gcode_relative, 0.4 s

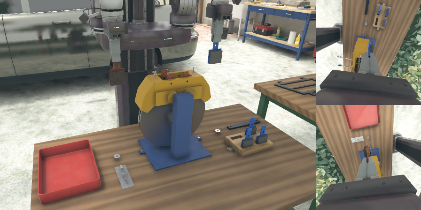R 378 -224 1133, 1 1 -100, -100 -2 -1, 5. L 398 160 1175, 1 1 -100, 100 1 1, 5. Base. Camera 1196 -398 1377, -82 33 -46, 37 93 1

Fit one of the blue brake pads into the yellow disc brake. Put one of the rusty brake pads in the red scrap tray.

T1 G91 G1 X10.8 Y-83.5 Z-50.2 A0.1 B0.1 C0.5 S0.2
T2 G91 G1 X-32.8 Y-86.1 Z0.1 A0.0 B0.0 C0.0 S0.2
